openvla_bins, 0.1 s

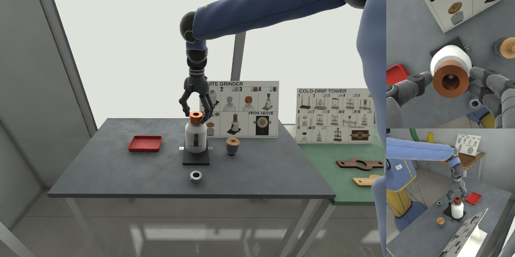R 12 -58 817, -1 84 55, 85 30 -44, 63, tips 0 -43 176, 15 42 178, -15 42 178. Base. Camera 584, 0 -84 -54

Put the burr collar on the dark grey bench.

128 128 129 127 160 149 105 128 128 128 128 128 128 128 128 128 128 128 128
